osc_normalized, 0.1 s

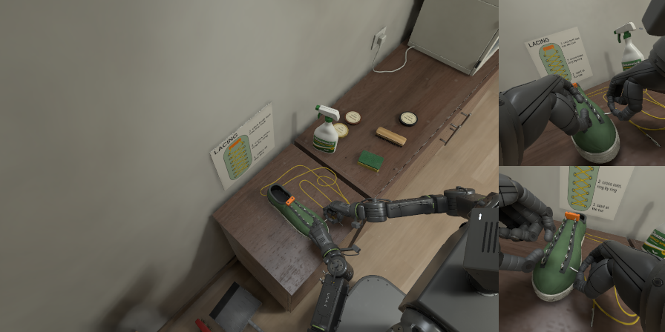R 454 -54 58, 17 50 -85, 98 -15 11, 0, tips 15 32 91, 16 44 92, 5 38 55, -9 36 49, -18 34 45. L 448 -1 103, 41 -49 -77, -87 5 -49, 5, tips 14 -26 91, 15 -52 92, 5 -36 62, -8 -34 56, -18 -33 50. Base. Camera 256 398 1295, 41 -29 -86, -71 -70 -10

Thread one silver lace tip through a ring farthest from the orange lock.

[0.000, 0.000, 0.000, 0.000, 0.000, 0.000, 1.00, 0.000, 0.000, 0.000, 0.000, 0.000, 0.000, 0.000, 0.000, 0.000, 0.000, 0.000, 0.000, 0.000, 0.000, 0.000, 0.001, -0.002, -0.005, 0.000, 0.000, 0.000, 0.87, 0.000, 0.000, 0.000, 0.000, 0.000, 0.000, 0.000, 0.000, 0.000, 0.000, 0.000, 0.000, 0.000, 0.000, 0.000, 0.000, 0.000, 0.000]
